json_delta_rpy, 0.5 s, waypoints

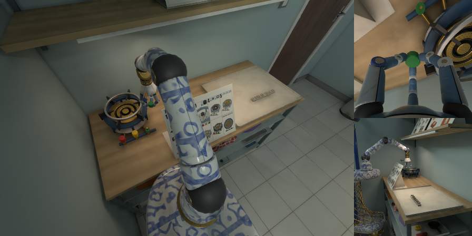R 617 -24 963, -1 0 -100, 85 52 0, 27, tips 0 -23 146, 19 11 146, -18 9 146. Base. Camera 8 117 1601, 55 -28 -79, -46 -89 0

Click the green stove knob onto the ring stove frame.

{"arm": {"position": {"x": -75.0, "y": 64.6, "z": -13.4}, "rotation": {"roll": 0.2, "pitch": 0.2, "yaw": 0.0}, "grip": 0.08, "thumb": {"thumb_x": 0.0, "thumb_y": 19.6, "thumb_z": -10.0}, "index": {"index_x": -23.5, "index_y": -14.5, "index_z": -14.5}, "middle": {"middle_x": 24.6, "middle_y": -13.5, "middle_z": -15.5}}}
